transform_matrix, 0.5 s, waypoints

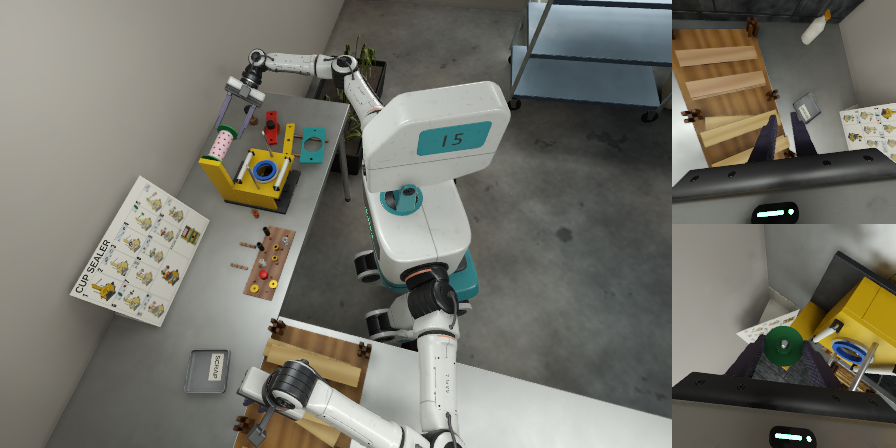R 544 -504 227, 60 65 -47, -78 37 -50, 68. L 484 379 307, 50 0 -86, 75 -50 44, 25. Base. Camera 231 449 1209, 1 -46 -89, -98 16 -9
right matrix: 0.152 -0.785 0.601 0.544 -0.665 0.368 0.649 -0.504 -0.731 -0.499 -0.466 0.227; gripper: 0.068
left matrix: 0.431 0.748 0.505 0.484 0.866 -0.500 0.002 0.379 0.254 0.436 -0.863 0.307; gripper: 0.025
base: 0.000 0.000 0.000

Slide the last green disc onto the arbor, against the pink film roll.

right matrix: 0.144 -0.785 0.602 0.543 -0.668 0.372 0.644 -0.504 -0.730 -0.495 -0.472 0.228; gripper: 0.088
left matrix: 0.424 0.753 0.502 0.484 0.869 -0.495 0.007 0.379 0.254 0.434 -0.865 0.307
